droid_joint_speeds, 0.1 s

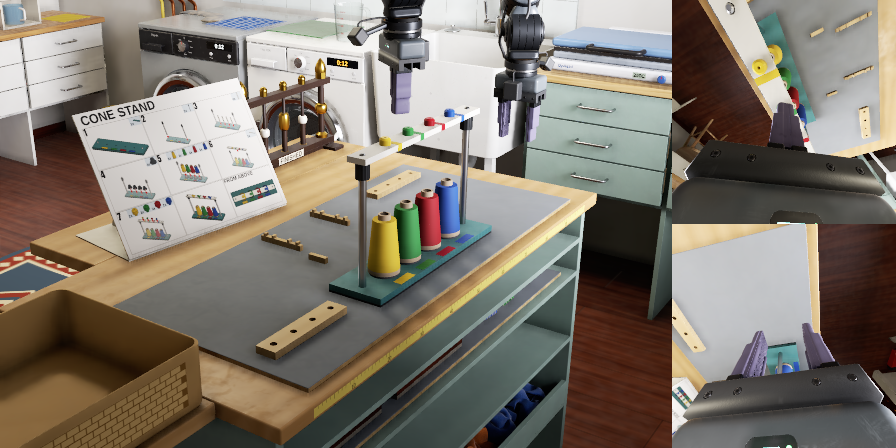R joints 62 77 -123 127 -39 -38 34, 182 -339 187, 0 0 -100, -100 0 0, 51. L joints 95 5 -119 131 -65 -15 86, 232 40 319, 0 0 -100, 82 -57 1, 0. Torso joints 713. Base. Camera -615 1397 742, 55 -75 -37, -81 -59 -1

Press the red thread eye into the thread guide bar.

[0.02, 0.02, 0.01, 0.02, -0.03, 0.00, 0.01, 0.46, 0.26, 0.58, -0.46, 0.35, 0.37, -0.20, -1.94, 0.57, -0.008, 0.000, 0.000, 0.00]
